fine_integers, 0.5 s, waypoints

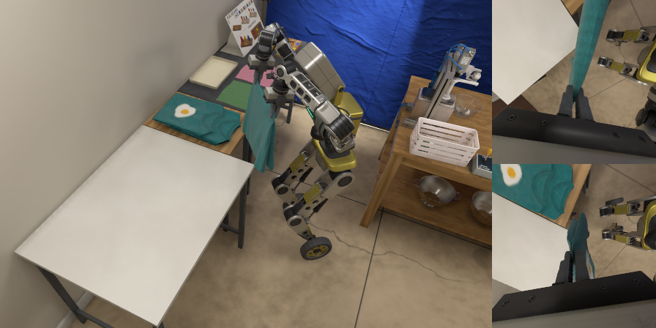R 349 -120 434, 14 0 -99, -99 0 -14, 6. L 347 125 434, 14 0 -99, -99 -1 -14, 7. Base. Camera 784 1229 1385, -20 -66 -73, -97 25 4
34935,-12013,43365,-21509,21504,-1499,642,34716,12525,43409,-21548,21418,-1476,732,0,0,0

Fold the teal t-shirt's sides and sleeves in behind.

34875,-12046,43405,-21506,21485,-1506,642,34699,12513,43421,-21549,21400,-1469,665,-2819,-448,3202
